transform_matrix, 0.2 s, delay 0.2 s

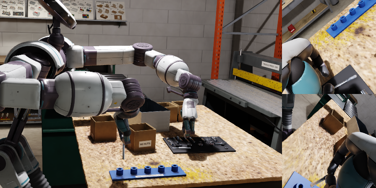R 444 -393 135, 15 11 -98, -23 97 7, 0, tips 24 46 132, 27 68 135, 9 55 79. L 713 -98 71, -1 5 -100, -6 100 5, 7, tips 25 -38 133, 26 -78 135, 9 -54 92. Base. Camera 481 -1726 615, 1 98 -21, 100 0 4
right matrix: -0.961 -0.233 0.146 0.444 -0.219 0.970 0.109 -0.393 -0.167 0.072 -0.983 0.135; gripper: 0.000; thumb: 0.024 0.046 0.132; index: 0.027 0.068 0.135; middle: 0.009 0.055 0.079
left matrix: -0.998 -0.058 -0.009 0.713 -0.058 0.997 0.054 -0.098 0.006 0.054 -0.999 0.071; gripper: 0.007; thumb: 0.025 -0.038 0.133; index: 0.026 -0.078 0.135; middle: 0.009 -0.054 0.092
base: 0.000 0.000 0.000

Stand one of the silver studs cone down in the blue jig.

right matrix: -0.962 -0.234 0.143 0.444 -0.220 0.970 0.104 -0.392 -0.163 0.068 -0.984 0.122; thumb: 0.025 0.052 0.129; index: 0.029 0.062 0.132
left matrix: -0.998 -0.055 -0.005 0.713 -0.055 0.997 0.054 -0.098 0.002 0.054 -0.999 0.056; index: 0.027 -0.077 0.135; middle: 0.009 -0.054 0.093
